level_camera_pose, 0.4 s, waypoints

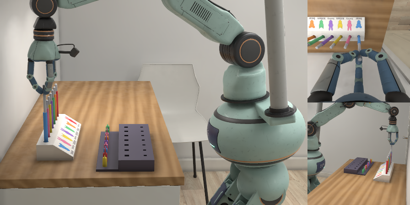R -322 341 1418, -2 100 -2, -43 -2 -90, 3, tips 0 -7 146, 10 6 145, -8 5 146. Base. Camera 558, 0 26 97, 100 -2 0
R419585604498600498457498410003t500500500i500500500m500500500 B500500500

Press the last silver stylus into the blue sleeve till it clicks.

R419600605499600499456499410000t500509495i486492492m515493491
